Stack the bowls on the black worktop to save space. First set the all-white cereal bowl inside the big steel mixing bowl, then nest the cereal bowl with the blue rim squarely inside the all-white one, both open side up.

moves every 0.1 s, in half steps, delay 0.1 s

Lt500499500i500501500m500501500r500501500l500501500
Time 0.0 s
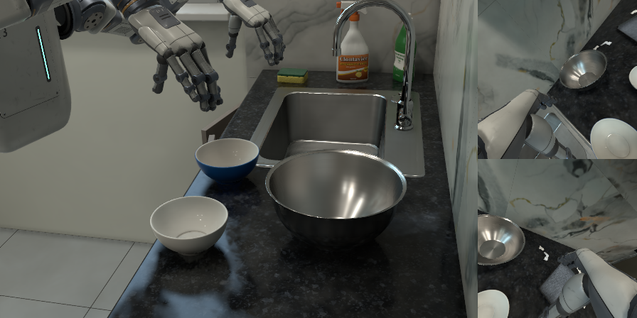C528 R478579462500600500582500443096t515488623i521606624m504606625r487607622l472604602e414539423 L504598562500600501418499557096t515512623i521394624m504394625r487393622l472396602e437586602

L495506492500504500500t500489501i500512501m500512500r500512500l500509505
L487514478499510497500i500513501l500508504
L478522462497520497500t500485501i500513501m500512500r500512500
L470530448495528496500t500487500i500512500m500512500r500512500l501510504
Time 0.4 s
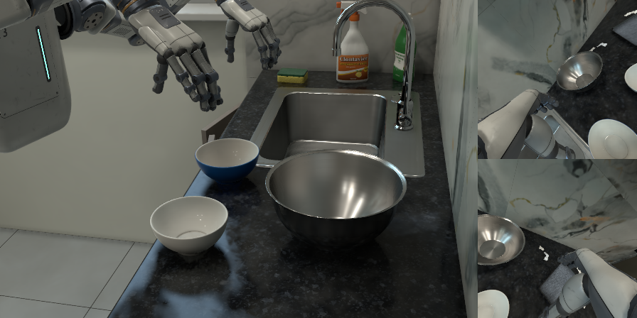C528 R478579462500600500582500443096t515488623i521606624m504606625r487607622l472604602e414539423 L501601557501600500423501564079t515500624i521408625m504406625r487405622l472405607e436588602

L468534443495532496500t500487500i500512500m500512500r500512500l500513502
L466536442495534496500t500488500i500510500m500512500r500512500l500513501
L469534446493536495500t500489500i500510500m500512500r500512500l500510500
L470534448493536495500t500496500i500502500m500501500r500506500l500503499
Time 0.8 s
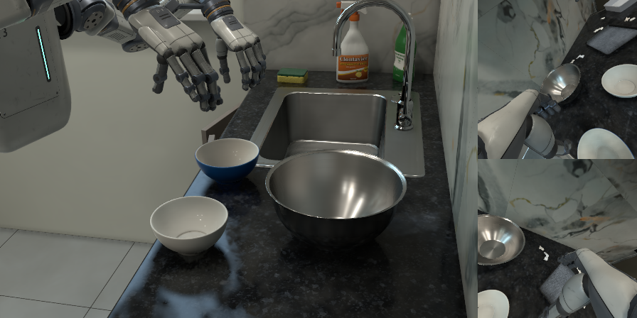C528 R478579462500600500582500443096t515488623i521606624m504606625r487607622l472604602e414539423 L494609544504600495442506581050t515485624i521421626m504420625r488420622l473420609e433592601

L471532451493536495500t501485498i500508499m500503499r500505500l500503500
L471532451493536497500t500498500i500503500m500503500
L473534452493536497500t500493499i500506499m500505499r500502500e503502499
L475536454493536497500t501483496i500512498m500509499
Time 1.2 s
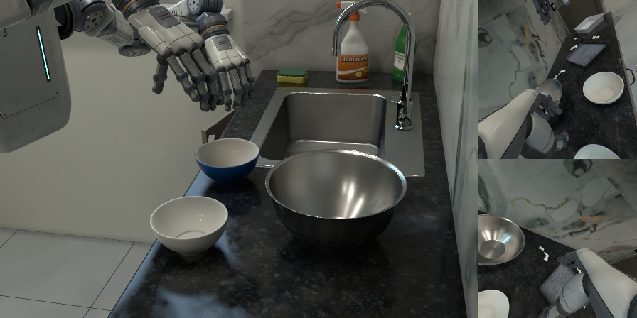C528 R478579462500600500582500443096t515488623i521606624m504606625r487607622l472604602e414539423 L488616533504599489467512594037t515478624i521427625m504424625r488425622l473423609e432594600

L474538456494536500500t500503500i500499500m500501500
L474536456494534500500
L476540457492534499500
L478544457492534499500
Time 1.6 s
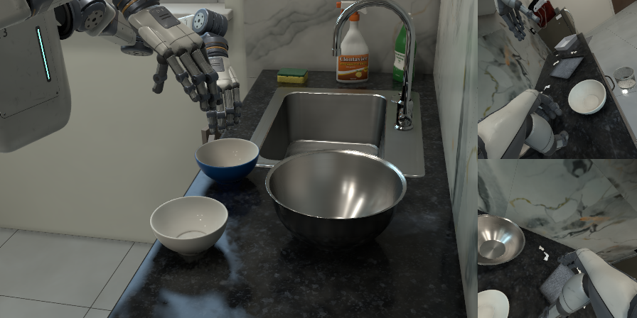C528 R478579462500600500582500443096t515488623i521606624m504606625r487607622l472604602e414539423 L482625523501599483493517598038t515479624i521427625m504426625r488425622l473423609e436594599

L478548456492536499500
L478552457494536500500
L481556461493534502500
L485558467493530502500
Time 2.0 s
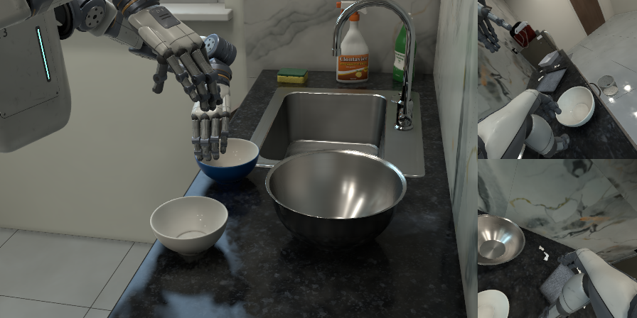C528 R478579462500600500582500443096t515488623i521606624m504606625r487607622l472604602e414539423 L477636513495597478520523595040t515480624i521426625m504426625r488425622l473423609e444597594

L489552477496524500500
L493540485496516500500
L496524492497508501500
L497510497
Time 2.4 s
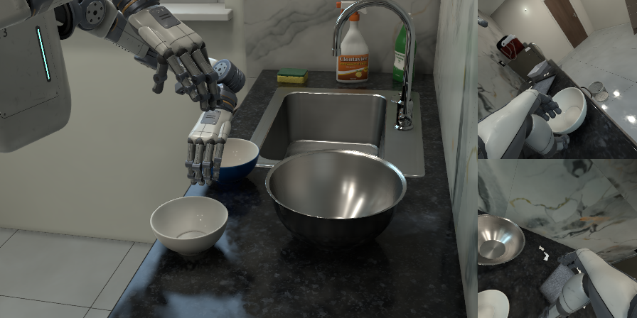C528 R478579462500600500582500443096t515488623i521606624m504606625r487607622l472604602e414539423 L475645509491597476532526591040t515480624i521426625m504426625r488425622l473423609e446601589

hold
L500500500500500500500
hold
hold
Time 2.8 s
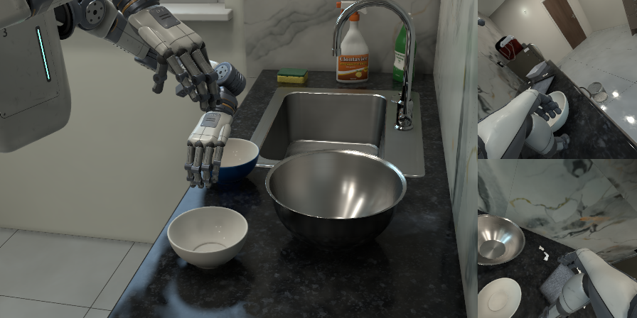C528 R478579462500600500582500443096t515488623i521606624m504606625r487607622l472604602e414539423 L475645509491597476532526591040t515480624i521426625m504426625r488425622l473423609e446602589

hold
hold
L509496488
L520494475
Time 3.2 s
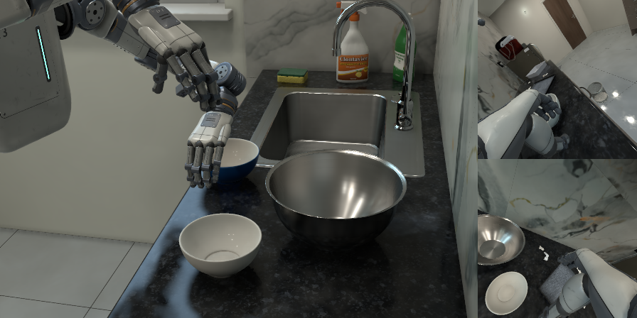C528 R478579462500600500582500443096t515488623i521606624m504606625r487607622l472604602e414539423 L476645508491597476532526591040t515480624i521426625m504426625r488425622l473423609e447602588

L531498463
L535502458
L530502464
L521504474
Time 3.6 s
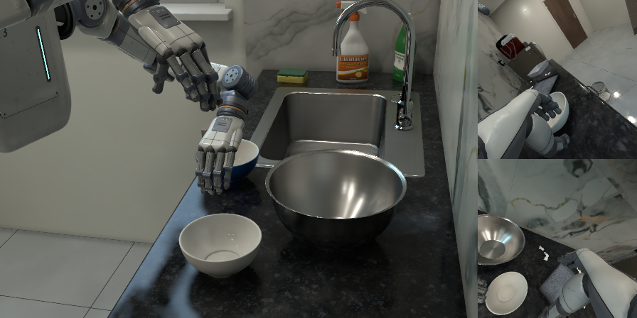C528 R479579462500600500582500443096t515488623i521606624m504606625r487607622l472604602e414539423 L483645499491597476533526591040t515480624i521426625m504426625r488425622l473423609e454605580

L509504486
L503502497
hold
hold
L507496494
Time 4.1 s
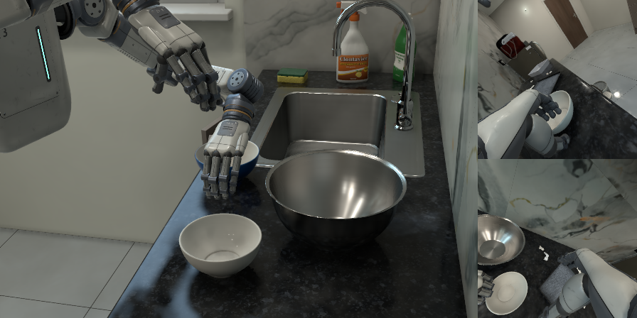C528 R478579462500600500582500443096t515488623i521606624m504606625r487607622l472604602e414539423 L484645497491597476533526591040t515480624i521426625m504426625r488425622l473423609e455606578

L515494484
L522496476
L526500471
L522502476
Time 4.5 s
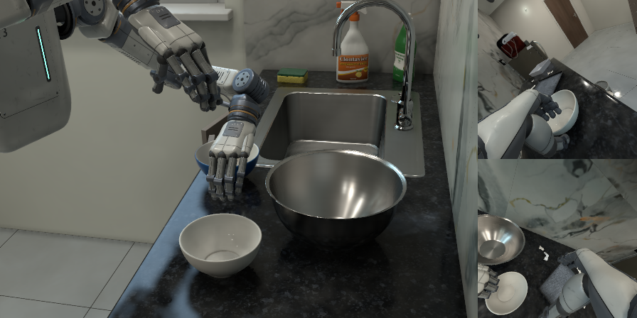C528 R478579462500600500582500443096t515488623i521606624m504606625r487607622l472604602e414539423 L489645493491597476533526591040t515480624i521426625m504426625r488425622l473423609e459607572

L515504484
L507502492
hold
hold
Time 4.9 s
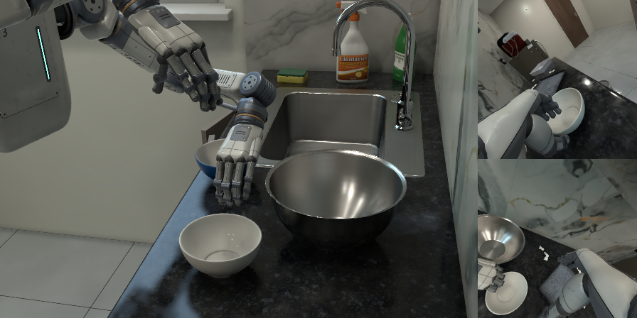C528 R478579462500600500582500443096t515488623i521606624m504606625r487607622l472604602e414539423 L490645490491597476533526591040t515480624i521426625m504426625r488425622l473423609e460607570

L500512496t500496500i500505500m500504500r500505500l500505500
L499526491
L499534491m500504500r500505500
L499536491t500497500i500503500m500504500r500503500l500503500
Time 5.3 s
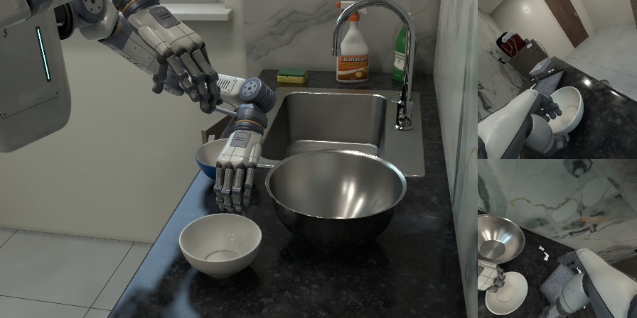C528 R478579462500600500582500443096t515488623i521606624m504606625r487607622l472604602e414539423 L490650489491597476533526591032t515477624i521431625m504429625r488430622l472428609e459609568

L497534490t500501500i500501500m500499500
L496530492t500492499i500505499m500502500
L498522495t499498500i500501500
L500516496t500491498i500505499m500503499
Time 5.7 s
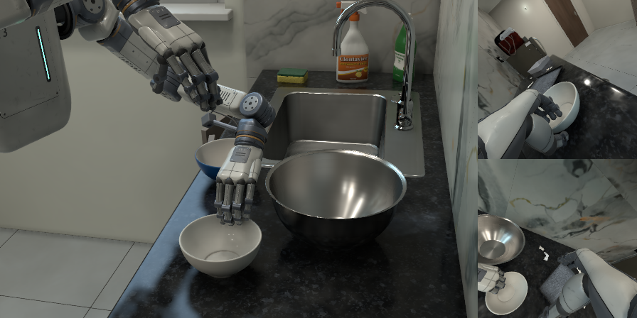C528 R478579462500600500582500443096t515488623i521606624m504606625r487607622l472604602e414539423 L490656487491597476533526591025t515472623i521434625m504431625r488431622l472430609e458611565

L501508498t500502500i500498500m500499500
Lt500502501m500500501
Li500497501m500500501
hold
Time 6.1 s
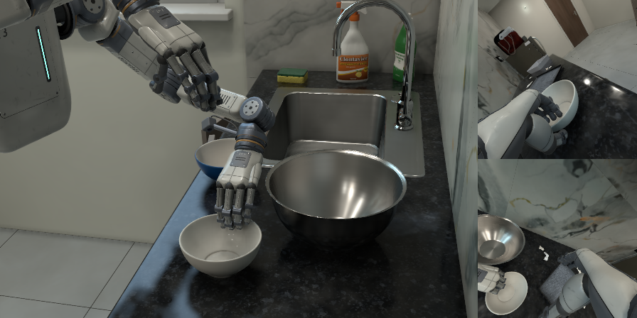C528 R478579462500600500582500443096t515488623i521606624m504606625r487607622l472604602e414539423 L490657487491597476533526591027t515474624i521432625m504432626r488431622l472430609e458611565

Lt500496500i500503500m500506499r500505500l500505500
Lt500495500i500505500m500506500
Lt500495500i500505500r500505500l500505500
Lt500496500i500504500m500505500r500505500l500505500
Lt500496500i500505500m500505500r500505500l500505500
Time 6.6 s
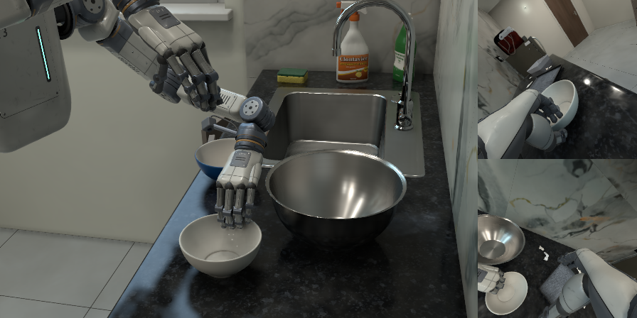C528 R478579462500600500582500443096t515488623i521606624m504606625r487607622l472604602e414539423 L490657487491597476533526591017t515469624i521437625m504438625r488437622l472435609e458611565

Lt500496500i500505500m500505500r500505500l500506500
Lt500496500i500505500m500505500r500505500l500506500
Lt500496500i500505500m500505500r500505500l501500500
Lt500496500i500505500m500505500r500505500
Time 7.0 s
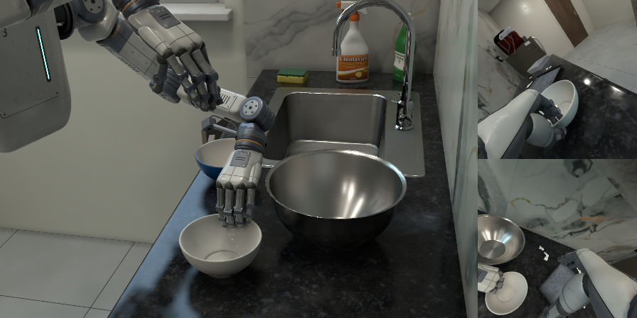C528 R478579462500600500582500443096t515488623i521606624m504606625r487607622l472604602e414539423 L490657487491597476533526591008t515465624i521442625m504443625r488442622l472440610e458611565

Lt500495500i500505500m500505500r500506500
Lt500495500i500501500m500501500r500501500
Lt500498499i500502499m500501499r500502499l499501500
L500502500t501485494i499508496m500504497r500504498
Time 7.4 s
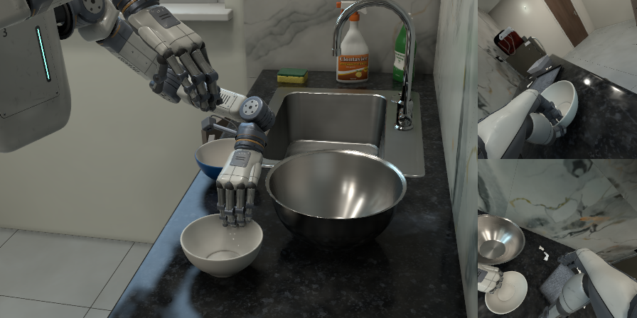C528 R478579462500600500582500443096t515488623i521606624m504606625r487607622l472604602e414539423 L490657487491597476533526591002t515463625i521445626m504447626r487446623l473439610e458611565

Lt503474488i499516493m501509495r501505498l500502499
L500500500t504466482i498520491m501511494r501506497l500503499
L500488500m501510495
L500472500t503467483i497519491l500501500
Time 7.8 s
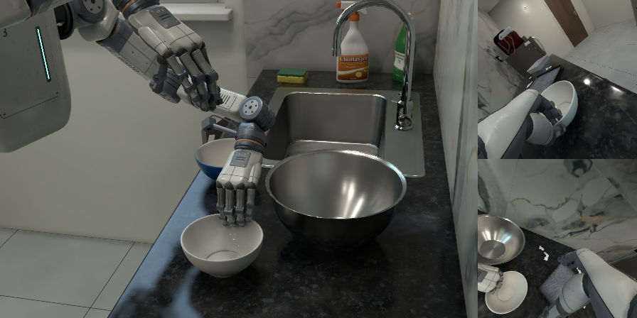C528 R478579462500600500582500443096t515488623i521606624m504606625r487607622l472604602e414539423 L490657487491597476533526591000t517461624i523446625m505448625r488447622l473441609e458611565

L500450500498498499500
L500432500496494500500l500501500
L502414501495490502500
L504400501495486502500
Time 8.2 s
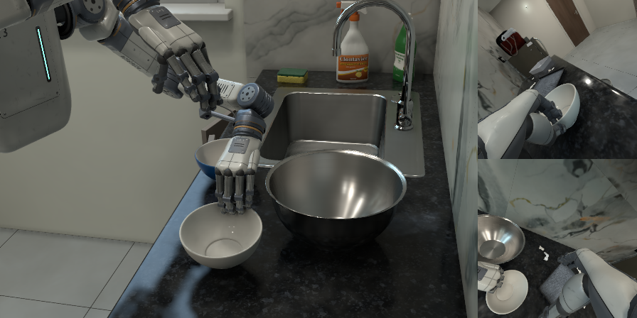C528 R479579462500600500582500443096t515488623i521606624m504606625r487607622l472604602e414539423 L490646487492597475530526592000t516461624i522446626m505448626r487446622l473442609e460608569

L507392503493484502500
L512394507493482502500
L522396510493480502500
L533398515491480501500
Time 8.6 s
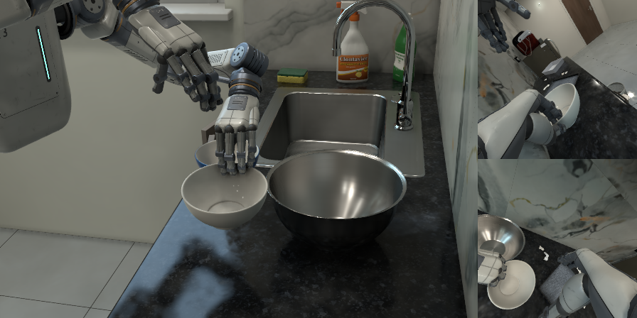C528 R479579462500600500582500443096t515488623i521606624m504606625r487607622l472604602e414539423 L492623488495596471518529594000t516461624i522446626m505448626r487446622l472443609e463601574

L548410520491480501500
L565426527491478501500
L580454532491480501500
L593478537492480499500
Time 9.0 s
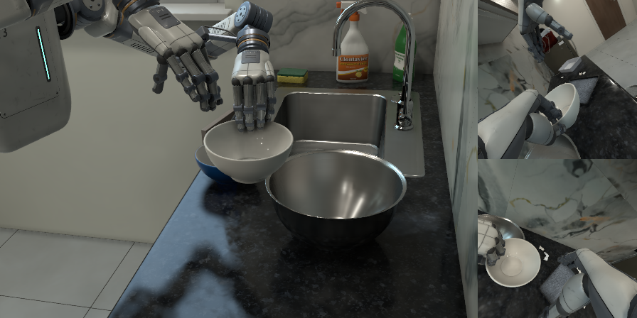C528 R478579462500600500582500443096t515488623i521606624m504606625r487607622l472604602e414539423 L502607492498594467504533594000t516461624i522446626m505448626r487446622l472443609e466596575

L596502540492480499500
L592520539492480499500
L581530535494484498500
L569532528494488498500
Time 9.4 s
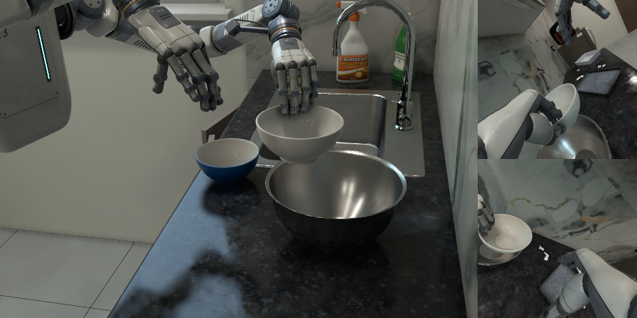C528 R479579462500600500582500443096t515488623i521606624m504606625r487607622l472604602e414539423 L525607501504592462489539592000t516461624i522446626m505448626r487446622l472443609e470594572

L551526519496490499500
L534518513
L516508508499498497500
hold
